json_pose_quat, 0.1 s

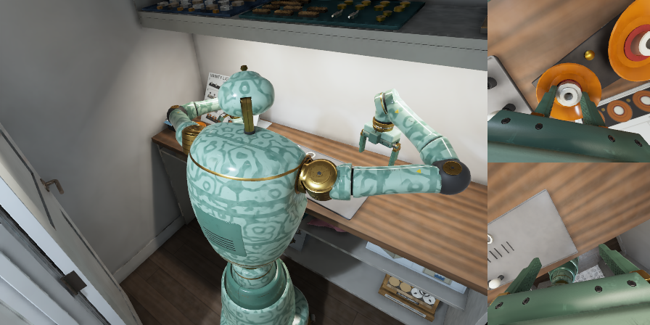R 370 -336 1087, -2 0 -100, -39 -92 1, 110. L 489 363 909, 0 0 -100, 69 72 0, 45. Base. Camera -541 -443 1772, 62 48 -63, 54 -84 -10
{"right": {"position": [0.370, -0.336, 1.087], "rotation": [0.003, 0.980, -0.200, -0.009], "gripper": 0.110}, "left": {"position": [0.489, 0.363, 0.909], "rotation": [0.000, 0.374, 0.927, 0.002], "gripper": 0.045}, "base": [0.000, 0.000, 0.000]}

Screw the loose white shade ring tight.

{"right": {"position": [0.370, -0.335, 1.087]}, "left": {"position": [0.488, 0.363, 0.909], "rotation": [0.000, 0.384, 0.923, -0.003], "gripper": 0.037}}
